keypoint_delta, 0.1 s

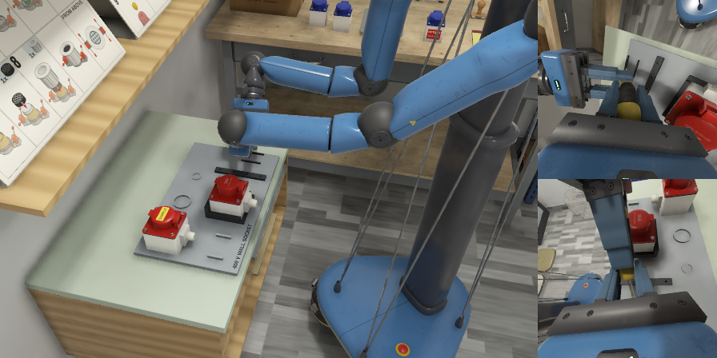R -63 896 1063, -8 65 -75, -99 0 10, 27. L -65 875 1040, 8 76 64, -14 65 -75, 30. Base. Camera 1025, -1 69 72, 100 1 0

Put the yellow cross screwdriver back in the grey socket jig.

R500500500473500503524500498 L500500500506481522497519477 B500500500
